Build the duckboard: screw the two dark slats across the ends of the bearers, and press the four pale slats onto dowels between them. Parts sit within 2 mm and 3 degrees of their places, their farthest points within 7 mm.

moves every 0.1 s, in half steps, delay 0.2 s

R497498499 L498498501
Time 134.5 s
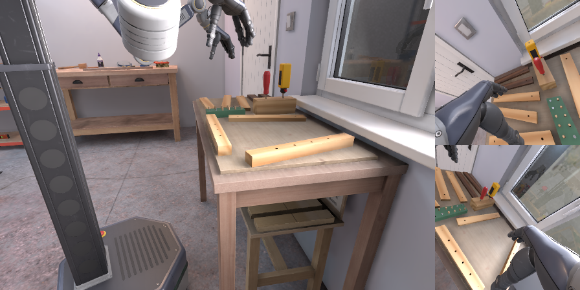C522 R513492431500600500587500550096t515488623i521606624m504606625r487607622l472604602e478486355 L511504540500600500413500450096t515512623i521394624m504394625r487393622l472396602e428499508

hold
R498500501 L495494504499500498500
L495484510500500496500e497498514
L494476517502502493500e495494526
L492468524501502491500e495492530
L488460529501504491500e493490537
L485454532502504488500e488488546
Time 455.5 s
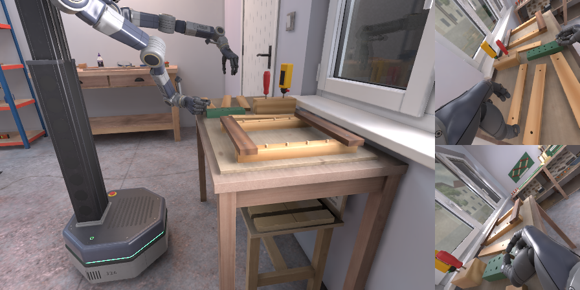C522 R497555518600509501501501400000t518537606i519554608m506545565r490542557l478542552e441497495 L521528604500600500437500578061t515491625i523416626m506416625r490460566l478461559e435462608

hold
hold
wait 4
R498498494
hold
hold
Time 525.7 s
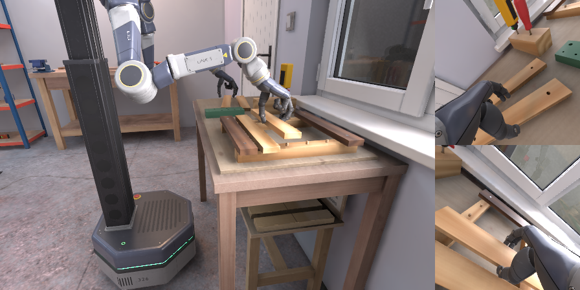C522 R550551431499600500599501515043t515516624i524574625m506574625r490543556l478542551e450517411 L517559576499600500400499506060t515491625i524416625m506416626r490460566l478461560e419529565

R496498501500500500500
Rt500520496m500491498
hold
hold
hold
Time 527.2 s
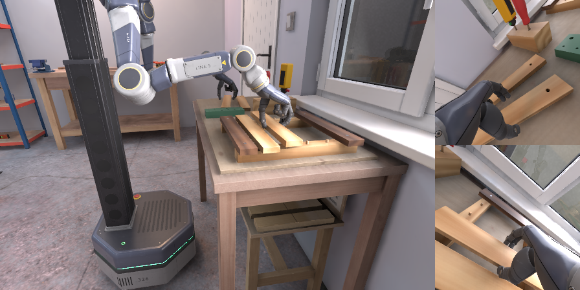C522 R550554432501600503599498515043t514516624i523574625m506574625r490543556l478542551e448518412 L517559576500600500400500507060t515491625i524416625m506416626r490460566l478461560e419529565

hold
hold
hold
hold
hold
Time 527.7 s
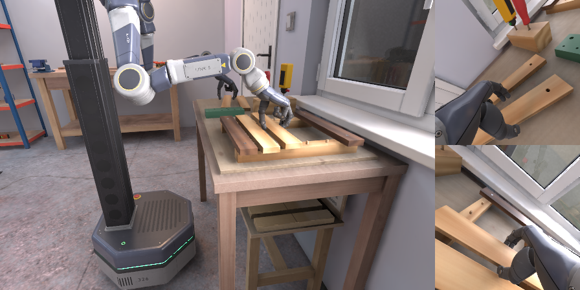C522 R550555432501600503599498515043t515517624i523574625m506575625r490543556l478542551e448518413 L517559576500600500400500507060t515491625i524416625m506416626r490460566l478461560e419529565

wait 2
R498498501t501510499i500495499m500495499
R498494501t500499500i500499500m500499500
R498484501t500498500i500501500m500501500
R498474501t500498500i500502500m500502500
R496470501
R496472501t500501500m500502500r500499502l500499501
R498482501i500501500r500496504l501497503
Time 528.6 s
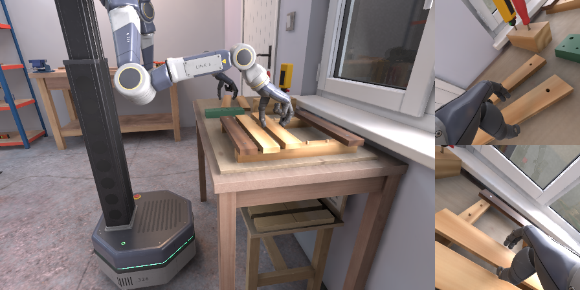C522 R550551432501600503599498515047t514514624i523577625m506577626r490543556l478542551e449518412 L517559576500600500400500507060t515491625i524416625m506416626r490460566l478461560e419529565

Rr500499505l500499504
Rr500499503l500499503
Ri501500500r500501505l500501504
R499498496t501504500i501496500m500495500r500499506l501499505
R501496480t501512500i500488500m500487500e501492487
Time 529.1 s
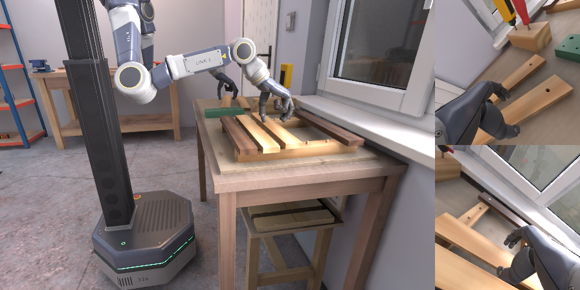C522 R550549432501600503599498515047t514515624i523577625m506578626r490541561l478540555e450517411 L517559576500600500400500507060t515491625i524416625m506416626r490460566l478461560e419529565

R505494459t500512500i500488500m500487500e503486480
R510496432t500511500i500489500m500494500e504484477 L497498499
R512500411t500503500m500495500e504480473
R512504409t500503500e507478474
R511508418t500503499i500498499m500496499e508480477
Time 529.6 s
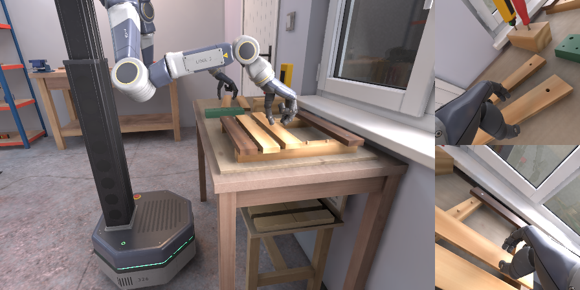C522 R552548417501600503599498515020t515529624i524563626m506565626r490540566l479539560e450513406 L517559576500600500400500507060t515491625i524416625m506416626r490460566l478461560e419529565

R505516448t501513497i499494498m500493497r500500498l500500498
R502524478t500501500i500501500m500500499r499500500l501500500
R500526496i500502501m500502501r499500500l500500501
R498524501r500500501l500500501
R494530502
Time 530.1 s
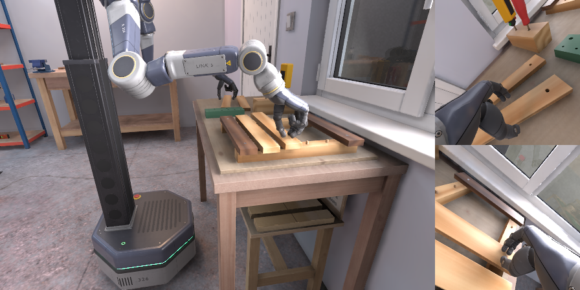C522 R554553405502600503599498515011t516535623i524561625m506561625r490540566l479539559e451511403 L517559576500600500400500507060t515491625i524416625m506416626r490460566l478461560e419529565

R494534502t498494502
R496534501i500502500
R496530501t498493502
R496512501t498492503m500502501
R495492504t498491503
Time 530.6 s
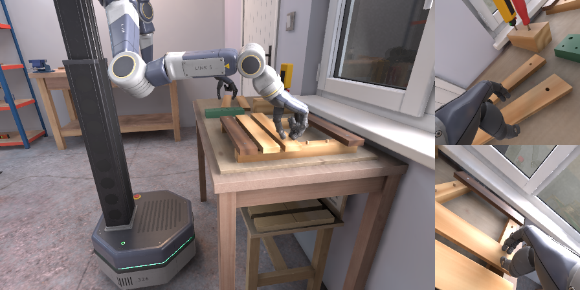C522 R554554405502600503599497515011t516535623i523562625m506562625r490540566l478539560e452511404 L517559577500600500400500507060t515491625i524416625m506416626r490460566l478461560e419529565

R493474516t498490503
R490460534t499494501
R483470565t500502499i500499500m500499499e493508509
R479490590t501505498e491516521
R481500600e494522528
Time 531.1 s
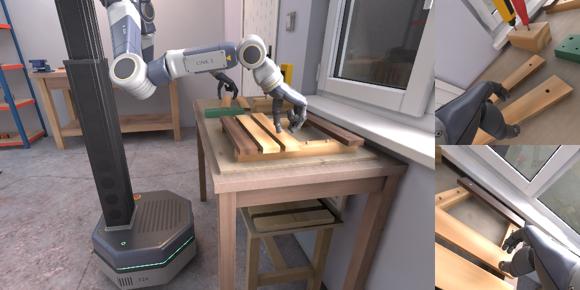C522 R553548413501600503599498515021t514527626i523563625m506563626r490540566l478539560e450512405 L517559576500600500400500507060t515491625i524416625m506416626r490460566l478461560e419529565

R483500604e497522531
R482500602e502520532
R481500600e504516531
R479500601e508514531
R481500600e512512530
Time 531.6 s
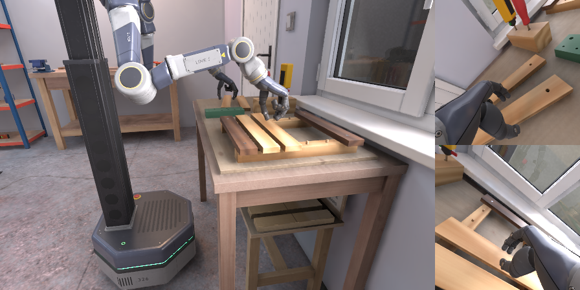C522 R548548441501600503599498515015t515531624i523562625m506562625r490540566l479539560e450518413 L517559576500600500400500507060t515491625i524416625m506416626r490460566l478461560e419529565

R483504593e513510527
R485508581e514508525
R488516552e505508517
R494526522e495506510
R498528505
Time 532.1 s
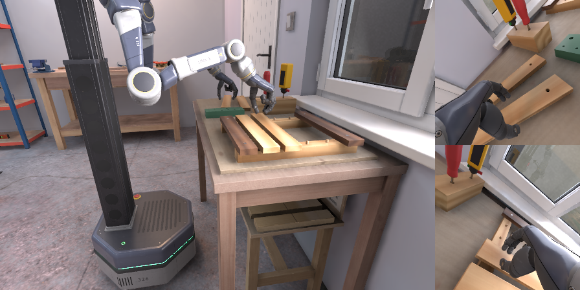C522 R545550463501600503599498515015t515531624i523562625m506562625r490540566l479539560e452521420 L517559576500600500400500507060t515491625i524416625m506416626r490460566l478461560e419529565

R497524499
R497526499
R499532498
R499534498t500499501
hold
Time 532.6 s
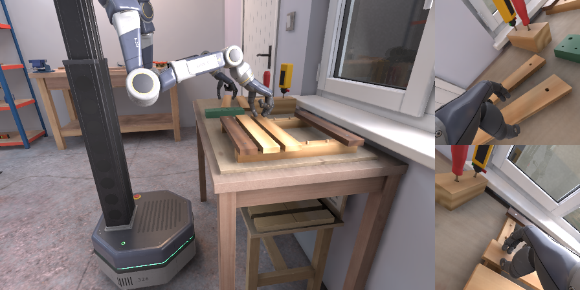C522 R544554464502600504599497515015t515532623i523562625m506562625r490540566l479539560e451522422 L516559576500600500400500507060t515491625i524416625m506416626r490460566l478461560e419529565

Rt501507499i499496499m500496499r500500498l500500499
Rt502516495i499491497m499492497r500500497l501500497
Rt502519493i499490496m499490496
Rt502516495i499494498m500494498r500500497l501501497
Rt500489504i501509503m501508503r500500502l500500502
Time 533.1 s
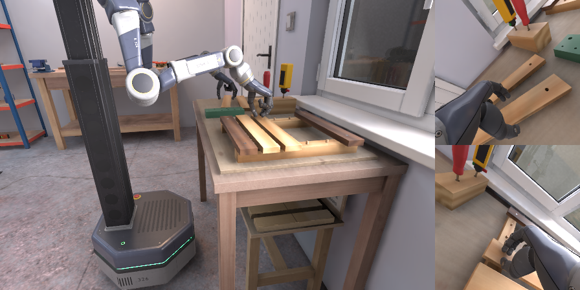C522 R544555464502600504599498515000t516544619i522552621m505553621r490540563l479539557e451522422 L516559576500600500400500507060t515491625i524416625m506416626r490460566l478461560e419529565

Rt499484506i502513505m501512505r500500502l500500502
Rt499481506i502515505m501513505l500499502
Rt499480506i502515505m501512505r500500501l500500501
R497524497t499478506i502515505m501512505r500500501l500500501
R495508498t499477506i503515504
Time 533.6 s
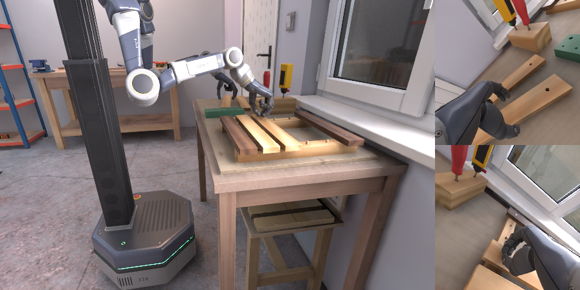C522 R545554464503600504599496515004t516540622i523558624m506561624r490540565l479539559e451522422 L517559576500600500400500507060t515491625i524416625m506416626r490460566l478461560e419529565

R496490500t498478504m500509504
R499482498t498482502i501505500
R501482497t499498499i499494498m499500500
R497488499t500510498i498491498m500494498
Rt501513498m500493497
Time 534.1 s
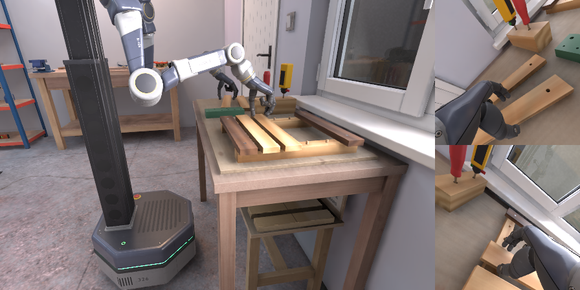C522 R545551464501600503599499515037t514518627i525570627m506570628r490540566l479539559e453521421 L517559576500600500400500507060t515491625i524416625m506416626r490460566l478461560e419529565

Rm500494498
hold
R498492501503500501500t500494500i500508500m500507500 L498504501t500496500i500505500m500505500
R497472499509500501500t500484500i500516500m500516500 L497512499
R497454499518498502500t500477500i500523500m500523500 L497522499i500505500m500505500
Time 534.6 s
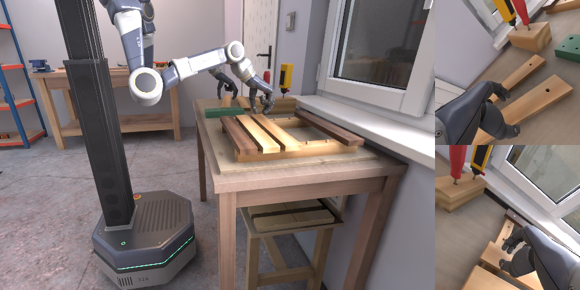C522 R545549464501600505599499515024t515527625i523567626m506567625r490540566l479539559e453521421 L517560576500600500400500507056t515490625i524419625m506418626r490460566l478461560e419529565

R500444500527498504500t500481500i500518500m500518500 L497526499t500496500i500505500m500505500
R501440504534498504500 L498522501i500505500m500505500
R501442508536498505500 L498516501t500496500i500505500m500505500
R501442513536498505500 L498508501t500496500i500505500m500506500
R499444520536498505500m500501500e512492491 Lt500495499i500502500m500502499
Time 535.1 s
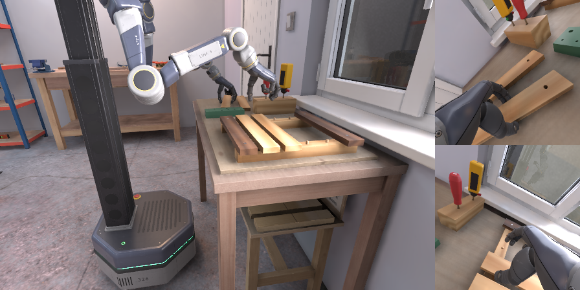C522 R545535466498595530599497516067t515505625i524588626m506588626r490540566l479539559e455519418 L517565576500600500400500507046t515486625i524425625m506425626r490460566l478461560e418529563

R501448525536498505500e510494494 Lt500487498i500504499m500504498r500499498l501499498
R503452529536500503500e509496501 Lt501480496i499507498m500507497r500500497
R502454533536498503500 Lm500508498r500500497l501500497
R501456536536498505500 Lt501480497i499510499m500510498r500500497l501500497
R500458539536498505500 L498494501r500500497
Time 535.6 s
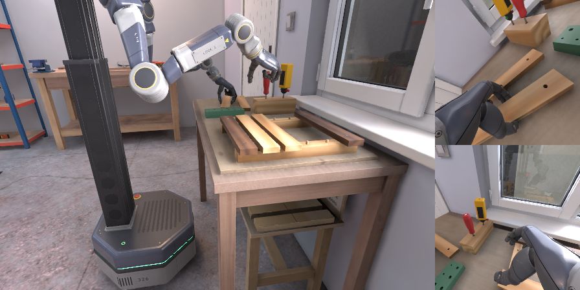C522 R546520475494579561599495516068t515505625i524588626m506588626r490540566l479539559e458518417 L517565576500600500400500507043t515484624i524426625m506425625r490460563l479461558e417529563

R501458540536498505500 L498480501r500500497l500500498
R501458540536498505500 L498458501496500500500i499510498r500500497l500500498
R501460540536498503500 L498434501484500498500
R501460540536500503500 L500418500473498498500r500499497l500499498
R501460540536500505500 L503414497466498496500
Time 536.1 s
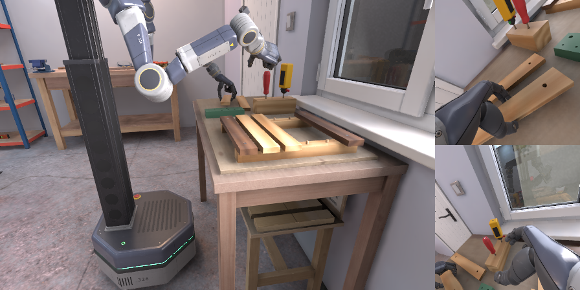C522 R547508487489553584598494517068t515505625i524588626m506588626r490540566l479539559e459519421 L517557576500600494400501506043t515484625i524426626m506426626r490460559l479461554e419529565

R501462540536498505500 L506416493464498497500
R502462542536498505500 L508418488464496497500t502480496r500499499l500499499
R500466545536498503500 L510422481462496496500
R496472549536498503500 L511426474462498496500e522486534
R493482552534500504500 L515428468464498497500r499499499l500499499
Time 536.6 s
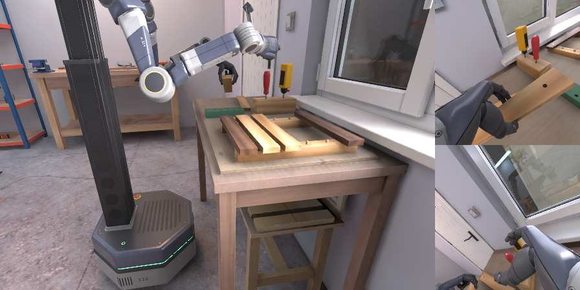C522 R548496499486521597598492516068t515505625i524588626m506588626r490540566l479539559e460521428 L519534572504592461400505502043t515484625i524426626m506426626r490459557l478459552e426526576

R493492548527500502500 L518432465464498497500
R492498535518500502500 L523436459462498496500
R495500515 L525440454462496496500
R496500501503500501500 L525444449464496497500
L526448445464498497500
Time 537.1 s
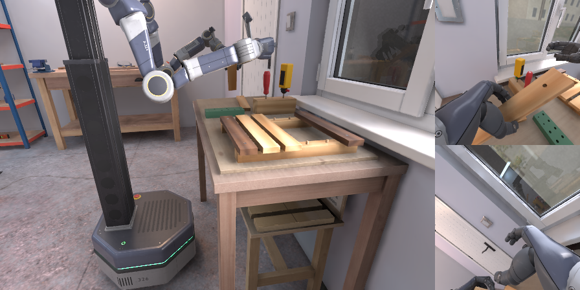C522 R547493510485500599599491515068t515505625i524588626m506588626r490540566l479539559e458524434 L526513559508570429400508497043t515484625i524426626m506426626r490458556l478458551e432523580

L527452442464498495500
L529454443464496495500
L529456441464496495500
L527456442464496495500
L527456442463498498500
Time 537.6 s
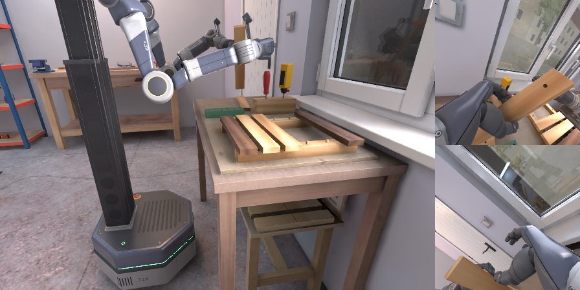C522 R547493510485500599599492515068t515505625i524588626m506588626r490540566l479539559e458524434 L534499542512541410401510492043t515484625i524426626m507426626r490458556l478458551e436523577

L529456441463498498500
L529456441464496495500
L524460446468496495500e511500489
L519466456473498498500
L515474468480498497500
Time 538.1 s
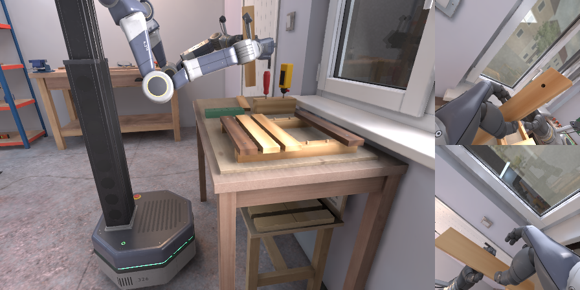C522 R547493510485500599599492515068t515505625i524588626m506588626r490540566l479539559e458524434 L542486526514509401401509487043t515484625i524426626m507426626r490458556l478458551e440523572

L508482477487498499500
hold
L497498499497500499500
hold
hold
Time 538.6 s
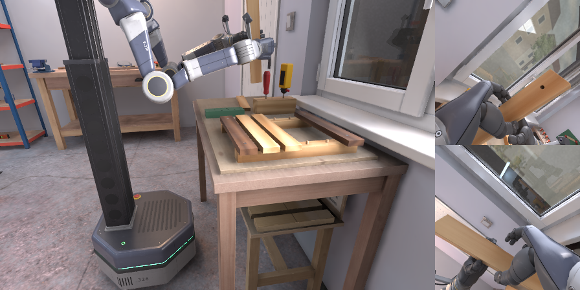C522 R547493510485500599599491515068t515505625i524588626m506588626r490540566l479539559e458524434 L544483522515500401401508485043t515484625i523426626m507426626r490458556l478458551e441523571

L497498499t503480496m499510497r500499500
hold
hold
hold
R492502512494504500500t500503500i500496500m500495500
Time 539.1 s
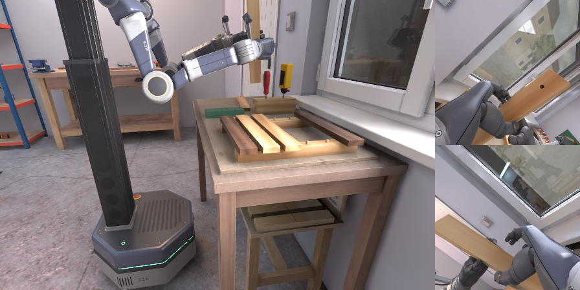C522 R547493510485500599599491515068t515505625i524588626m506588626r490540566l479539559e458524434 L544483522515500401401508485043t516484625i523426626m506426625r490457556l478458551e441523571

R488504524489508500500e498500494
R488502529i500496500m500495500
R491500527498502501500t500502500i500496500m500495500
R495500519t500502500i500496500m500495500
Rt500502500i500495500m500495500
